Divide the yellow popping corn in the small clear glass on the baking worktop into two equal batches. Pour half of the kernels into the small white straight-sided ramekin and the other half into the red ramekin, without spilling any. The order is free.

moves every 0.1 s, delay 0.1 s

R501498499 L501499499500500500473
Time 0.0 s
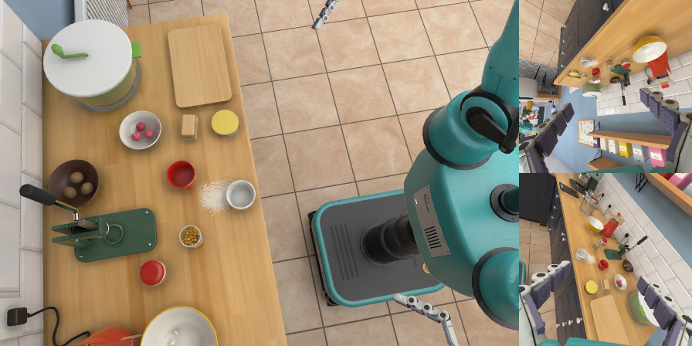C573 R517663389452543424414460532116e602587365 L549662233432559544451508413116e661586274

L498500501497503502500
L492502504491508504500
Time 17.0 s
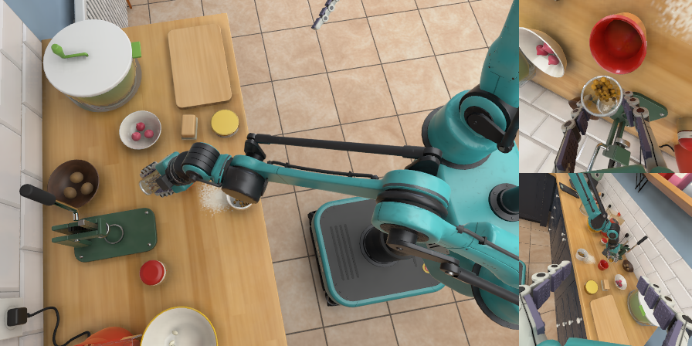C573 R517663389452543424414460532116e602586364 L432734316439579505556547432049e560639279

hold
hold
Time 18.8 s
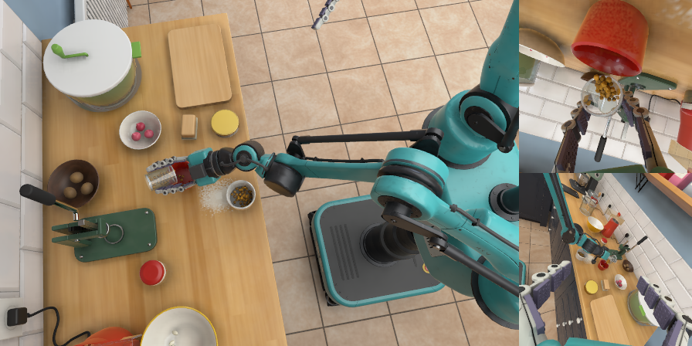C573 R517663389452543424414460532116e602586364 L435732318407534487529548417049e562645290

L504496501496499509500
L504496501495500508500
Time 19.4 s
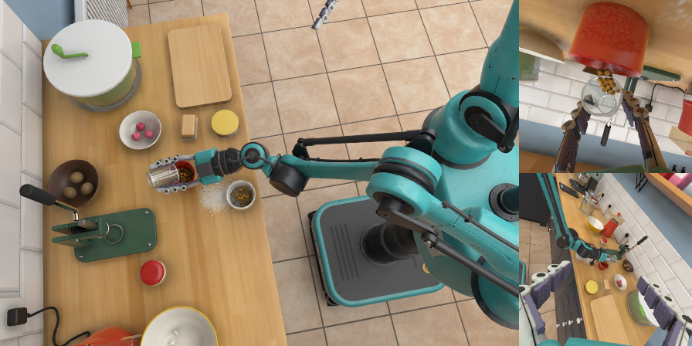C573 R517663389452543424414460532116e602586364 L437732319403521485523545414049e562651292

L503497500498500504500
hold
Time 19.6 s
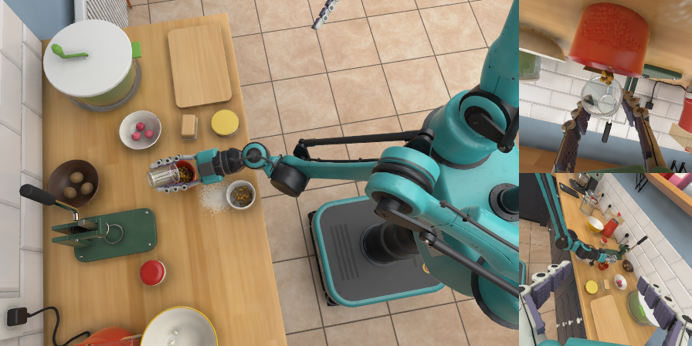C573 R516663389452543424414460532116e602586364 L437731319403518485522545413049e562652293

hold
hold
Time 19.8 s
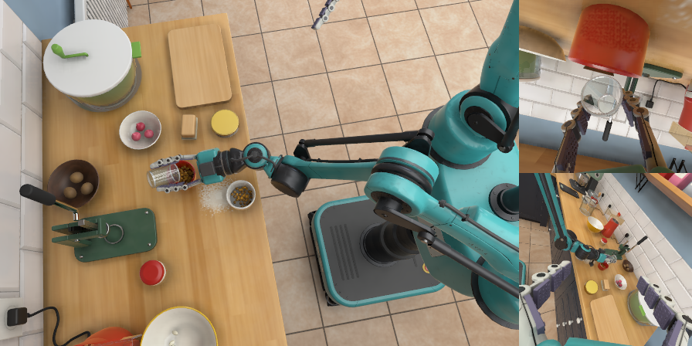C573 R516663389452543424414460532116e602586364 L437731319403517484522544413049e562652293

hold
hold
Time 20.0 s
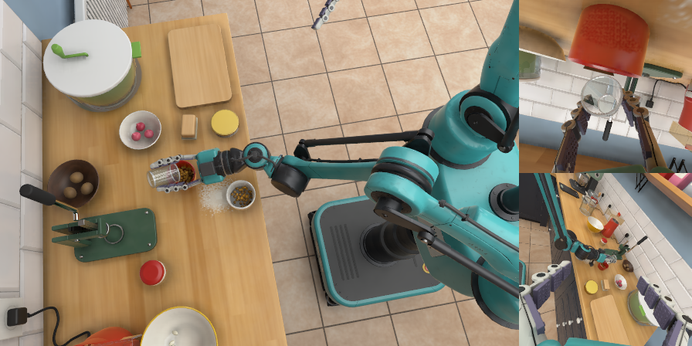C573 R516663389452543424414460532116e602586364 L437731319403517484522544413049e562652293

hold
L502494498502496496500
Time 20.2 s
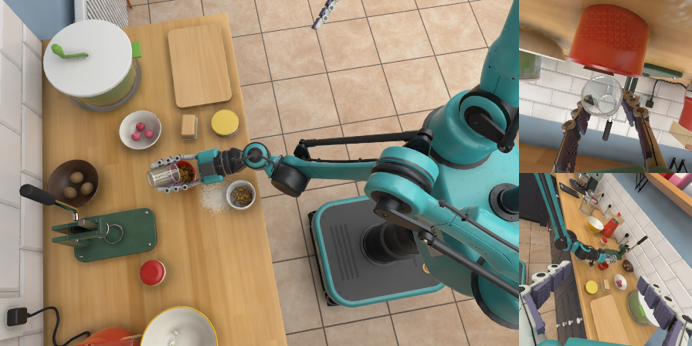C573 R516663389452543424414460532116e602586364 L437731319403517484522544413049e562652293

L502490497505492492500
L503486495509487486500
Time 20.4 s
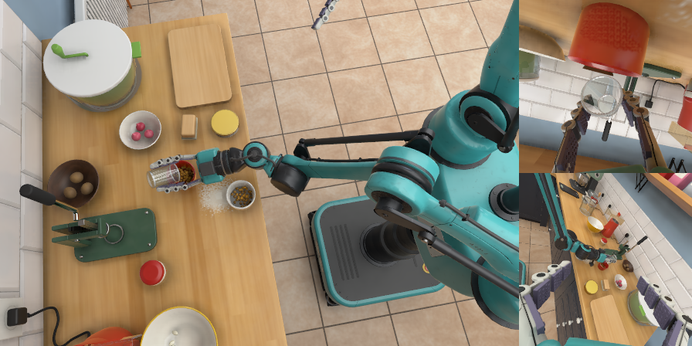C573 R516663389452543424414460532116e602586364 L437731319404520482526545415049e563650293

L505484492513483482500
L508483489516480479500
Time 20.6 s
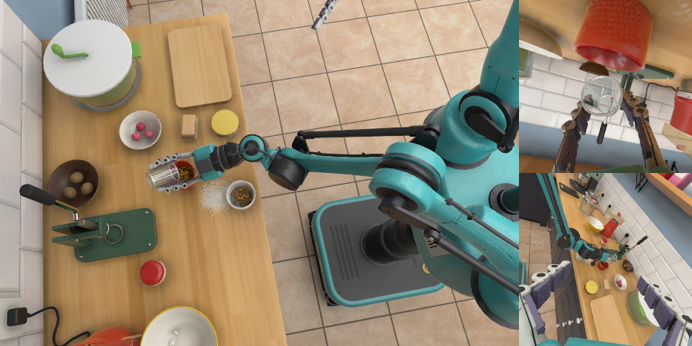C573 R517663389452543424414460532116e602586364 L437729318408530475537548420049e564646293

L510483486518478478500
L512484483520477479500
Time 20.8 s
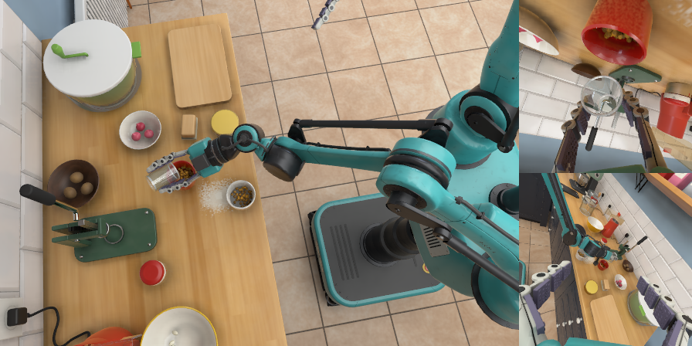C573 R517663389452543424414460532116e602586364 L438726316416543469551550430049e565641293

L512485480522476480500
L513487477523476481500
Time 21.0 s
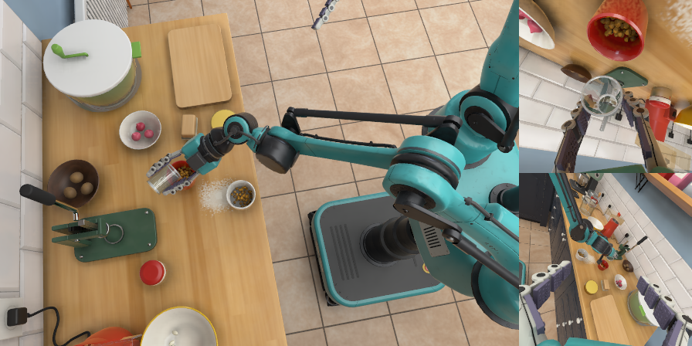C573 R517663389452543424414460532116e602586364 L440724313425556464565551444049e566637291

L514488476525476482500
L515490475526476484500
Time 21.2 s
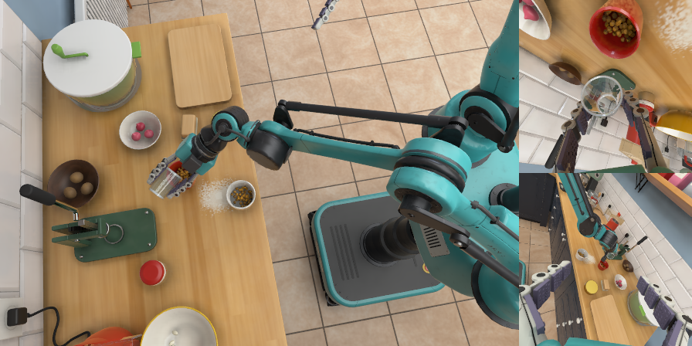C573 R516663389452543424414460532116e602586364 L442723309437568463577550460049e566634288

L515492474527476486500
L515495474528477488500
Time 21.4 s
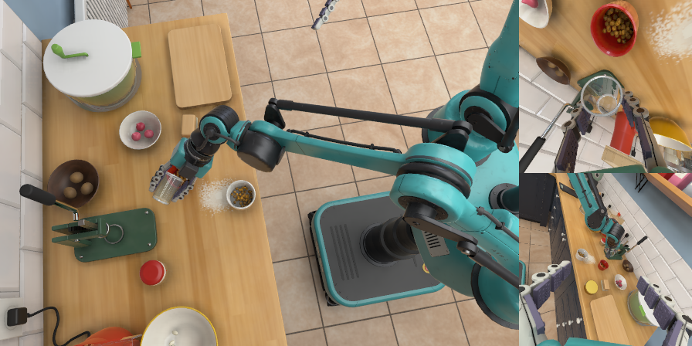C573 R516663389452543424414460532116e602586364 L444722306447578466585548478049e566631285

L515497474528477489500
L514499474529477491500
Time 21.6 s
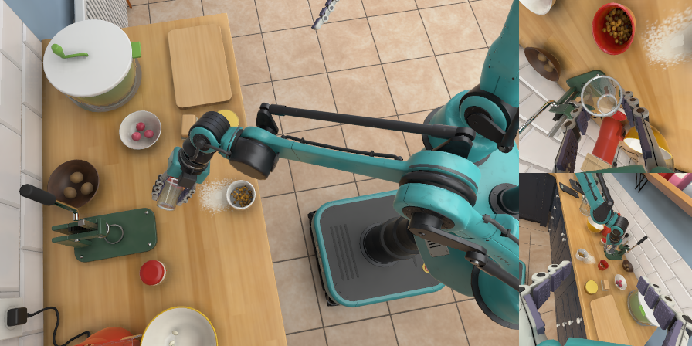C573 R517663389452543424414460532116e602586364 L447722302456585473589545496049e565628281

L514500475529476493500
L513502476530476495500
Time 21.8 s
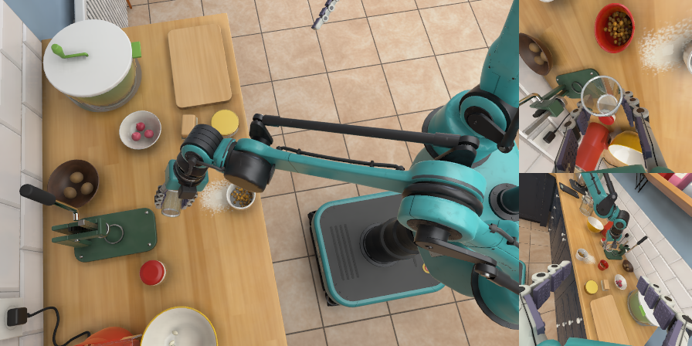C573 R516663389452543424414460532116e602586364 L449722298462591482590540514049e565625276

L513504477530477497500
L512505478530477499500
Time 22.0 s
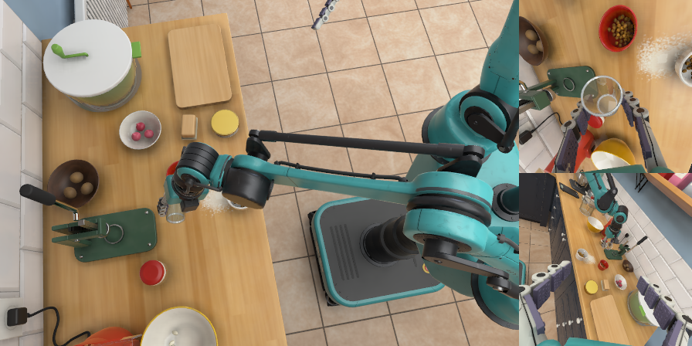C573 R516663389452543424414460532116e602586365 L451723295466594492588535532049e566622272

L511507479530477501500
L510507480529477503500
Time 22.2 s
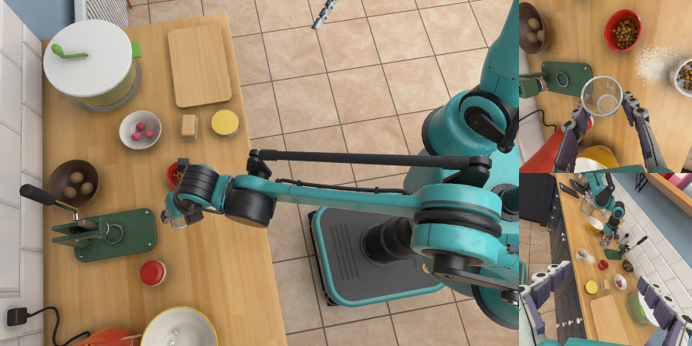C573 R516663389452543424414460532116e602586365 L452725291466594503583529548049e566619267

L509509482529477505500
L508510483528477506500
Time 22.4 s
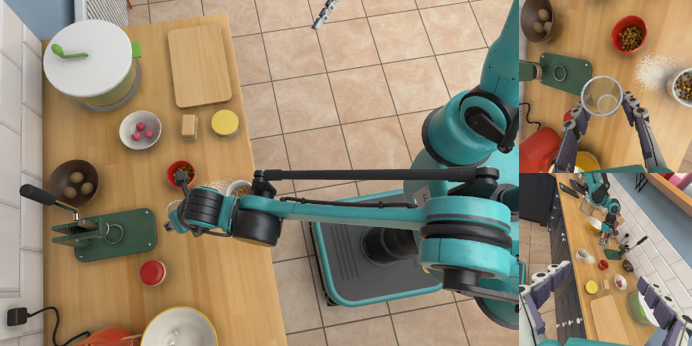C573 R517663389452543424414460532116e602586365 L454726289462592513575522562049e567617263

L507511485527478508500
L506511486526478509500
